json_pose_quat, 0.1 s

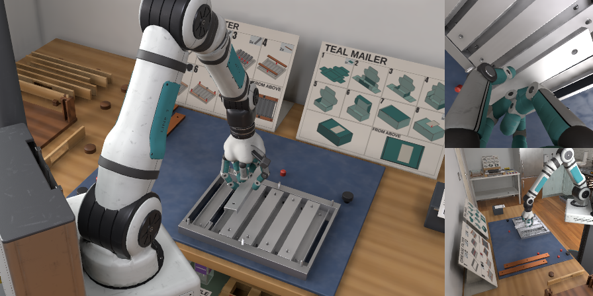R 474 223 885, 9 -10 -99, -56 82 -13, 35, tips 0 -21 148, -20 7 92, 16 23 148, -15 23 148, 14 4 119. Base. Camera -183 -720 1833, 42 69 -59, 87 -50 4
{"arm": {"position": [0.474, 0.223, 0.885], "rotation": [0.027, -0.295, 0.953, -0.062], "gripper": 0.035, "thumb": [0.000, -0.021, 0.148], "index": [-0.020, 0.007, 0.092], "middle": [0.016, 0.023, 0.148], "ring": [-0.015, 0.023, 0.148], "little": [0.014, 0.004, 0.119]}, "base": [0.000, 0.000, 0.000]}

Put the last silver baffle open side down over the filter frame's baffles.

{"arm": {"position": [0.429, 0.229, 0.880], "rotation": [0.025, -0.291, 0.954, -0.072], "gripper": 0.020, "thumb": [0.000, -0.004, 0.139], "index": [-0.020, 0.007, 0.093], "middle": [0.012, 0.010, 0.144], "ring": [-0.010, 0.011, 0.143], "little": [0.016, 0.005, 0.117]}}
